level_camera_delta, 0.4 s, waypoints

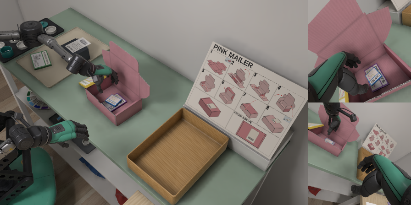R -285 944 660, 20 97 16, 77 -25 59, 50, tips 15 14 125, 21 79 125, 4 79 125, -12 80 121, -28 82 109. L -206 1025 1000, 6 100 1, -73 5 -68, 62, tips 15 -11 124, 21 -91 126, 4 -84 125, -12 -92 122, -27 -82 109. Base. Camera 1947, 0 75 66, 100 0 0

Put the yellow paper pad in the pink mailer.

R500500500500500500499t500500500i500499500r500500500l500500500 L500500500500500500488t500495500i500507500m500508500r500508500l500508500 B500500500
